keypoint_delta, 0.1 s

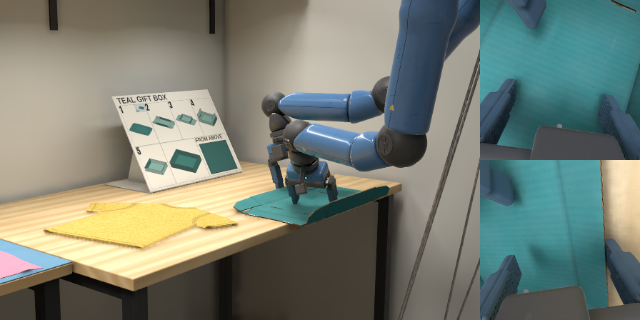R 153 376 1838, 25 95 -19, -75 31 58, 94. L 193 393 1720, 24 81 53, 90 1 -43, 93. Base. Camera 414, 0 17 99, 100 0 0

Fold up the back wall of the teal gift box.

R505494495498502503496498502 L499511502502501496494502500 B500500500
